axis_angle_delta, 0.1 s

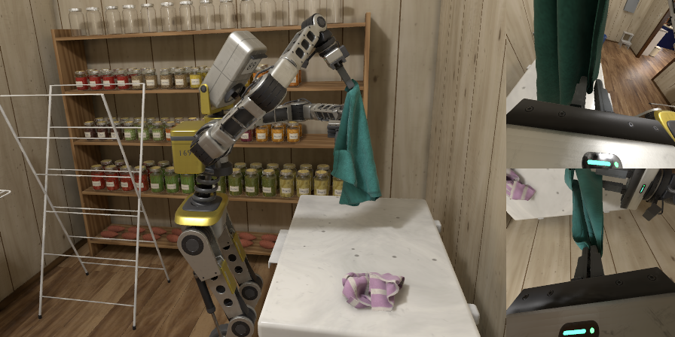R 494 -123 1367, 53 5 -85, -9 100 0, 2. L 472 -70 1162, -16 -94 -31, -99 17 0, 15. Base. Camera 388 -1528 1535, -14 94 -30, 99 13 -4

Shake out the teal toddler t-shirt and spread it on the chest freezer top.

right position: 0.0 0.0 0.0; rotation: 0.05 -0.32 -0.95 0.1; gripper: 0.0
left position: 0.0 0.0 0.0; gripper: 0.8
base: 0.0 0.0 0.0
